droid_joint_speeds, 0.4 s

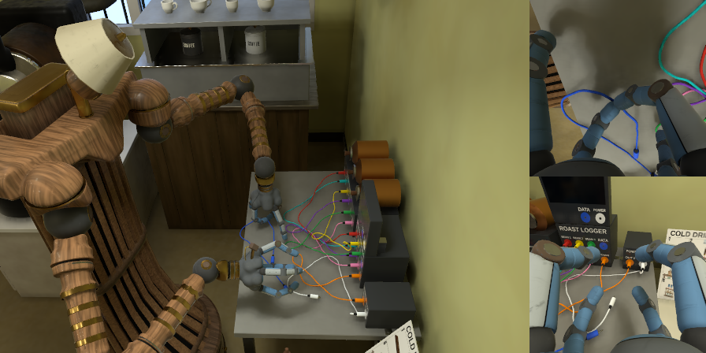R joints 57 60 -115 132 -23 -56 -147, 676 -18 198, 89 42 -18, 19 -69 -69, 76, tips 0 -48 179, 48 0 179, 0 48 179, -48 0 179. L joints 71 88 -115 132 71 -73 -61, 470 317 35, 0 -1 -100, 57 82 -1, 0, tips 0 6 163, 115 0 177, 0 -9 163, -115 0 177. Torso joints 350. Base. Camera 915 -870 1328, -27 72 -64, 95 31 -5

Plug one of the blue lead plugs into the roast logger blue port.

[0.00, 0.00, 0.00, 0.00, 0.00, -0.01, 0.00, 0.61, 0.000, 0.000, 0.000, 0.000, 0.000, 0.000, 0.000, 0.000, 0.000, 0.000, 0.000, 0.000, 0.01, -0.05, -0.06, -0.03, -0.08, 0.01, 0.09, 1.00, 0.000, 0.000, 0.000, 0.000, 0.000, 0.000, 0.000, 0.000, 0.000, 0.000, 0.000, 0.000, -0.002, 0.000, 0.000, 0.000]
